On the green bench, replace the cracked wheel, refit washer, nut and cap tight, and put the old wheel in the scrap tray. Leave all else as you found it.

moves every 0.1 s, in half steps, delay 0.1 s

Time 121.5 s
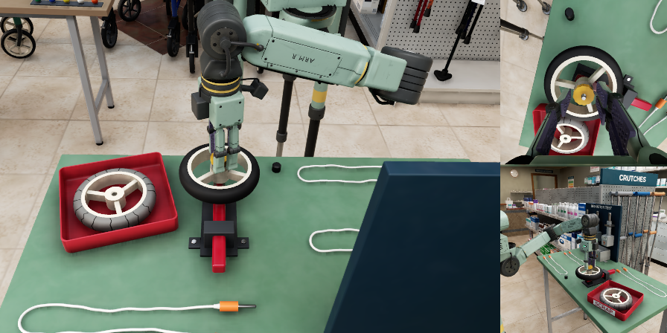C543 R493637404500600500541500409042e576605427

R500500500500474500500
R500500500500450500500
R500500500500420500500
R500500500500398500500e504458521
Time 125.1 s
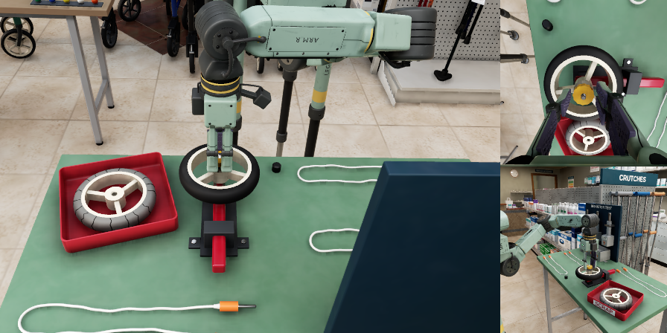C543 R493637404500600500505500400038e577589436

hold
hold
R500500500500500500494
R500500500500504500500
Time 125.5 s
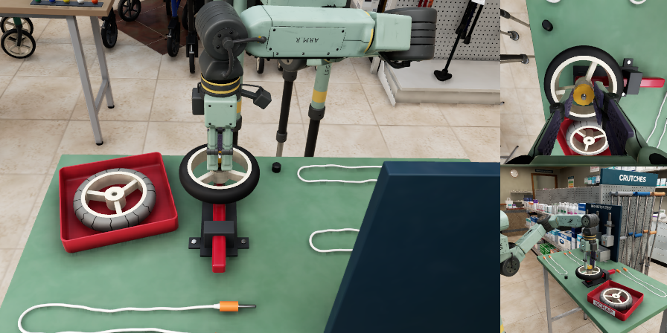C543 R493637404500600500505500400033e577589436

R500500500500526500500
R500500500500552500500e501526486
R500500500500580500500
R500500500500602500500
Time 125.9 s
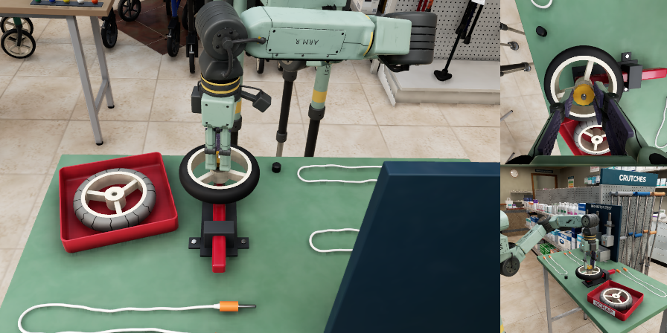C543 R493637404500600500479500402033e577594433

R500500500500610500500
R500500500500612500500e495544476
R500500500500614500500
R500500500500614500500e499512494
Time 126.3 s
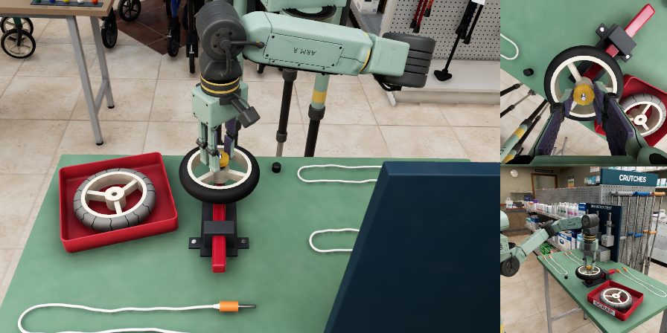C543 R493637404500600500414500450033e576602428

R500500500502610501500e502500501
R498500499502612501500e502494504
R498500499500614500500
R500500500499612502500e500502500
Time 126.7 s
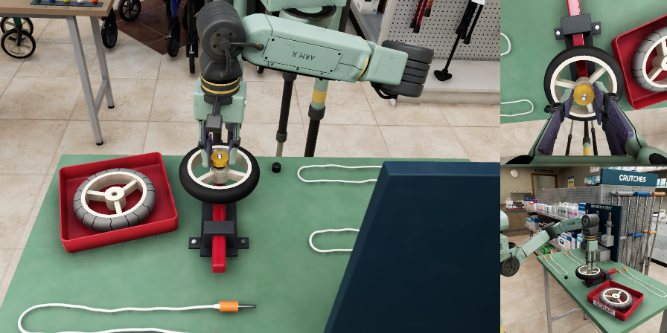C543 R493637404500600500405500530033e576603428

R500500500500612503500
R500500500500614500500e502496501
R498500499500614500500e500498500
R498500499500612500500e502492504
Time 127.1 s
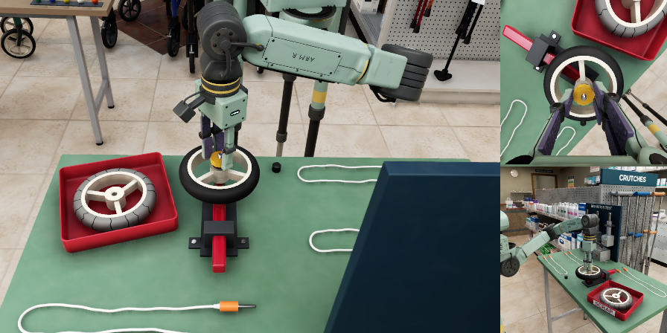C543 R493637404500600500459500591033e576603428

R498500499500612500500e500502500
R500500500500614500500e500494503
R500500500500610500500e500500500
R500500500500612500500e502498501
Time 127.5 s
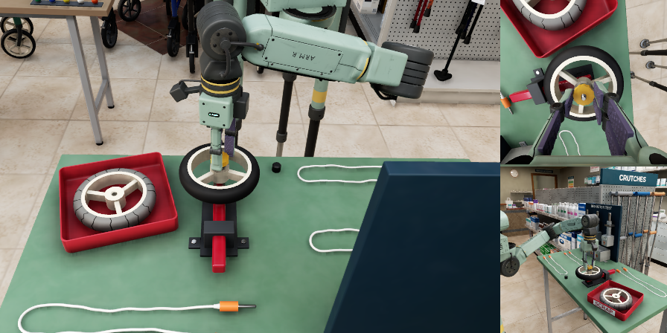C543 R493637404500600500540500592033e576602429

R500500500502612501500e497502498
R500500500500612500500e500494503
R500500500500614500500e498502499
R500500500500614500500e499496502
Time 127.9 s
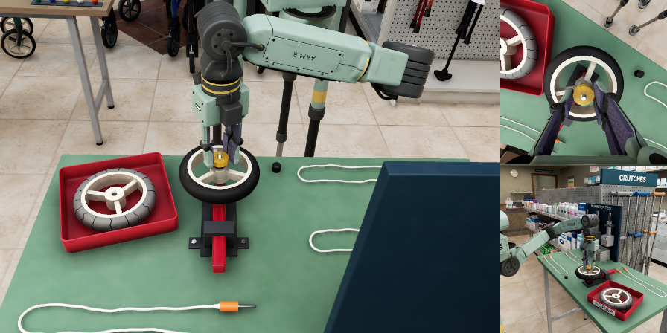C543 R493637404500600500595500532033e576603429

R500500500500610500500
R500500500500612500500e497502498
R500500500500614500500e498498499
R500500500500610500500
